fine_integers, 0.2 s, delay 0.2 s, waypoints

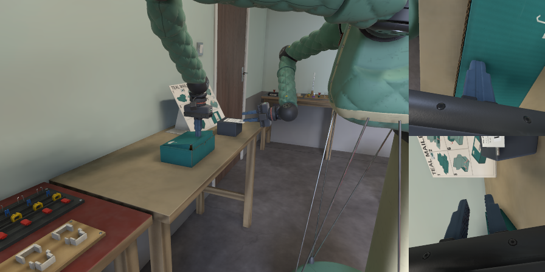R 509 -297 907, 98 -8 -20, -20 -6 -98, 24. L 657 -13 886, 0 0 -100, 99 -11 0, 0. Base. Camera 296 978 1202, 31 -90 -30, -95 -32 0
50948,-29651,90664,-13746,13788,-12162,2429,65699,-1277,88559,-23355,-20995,-26,0,0,0,0

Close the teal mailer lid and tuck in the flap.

47294,-38681,91577,-13619,13720,-12252,2429,65672,-1300,85481,-23362,-20998,-40,42,-6,-9,0
